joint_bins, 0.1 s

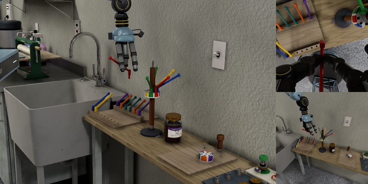R joints -53 35 -34 107 22 43 86, 637 273 298, 4 -5 -100, 20 -98 5, 1, tips 0 -14 175, 30 94 176, 0 11 178, -30 105 172. Torso joints 604. Camera 579 -1423 612, 7 96 -25, 100 -7 1

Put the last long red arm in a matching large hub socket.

128 135 120 121 136 137 157 0 128 128 128 128 128 128 128 128 128 128 128 128 128
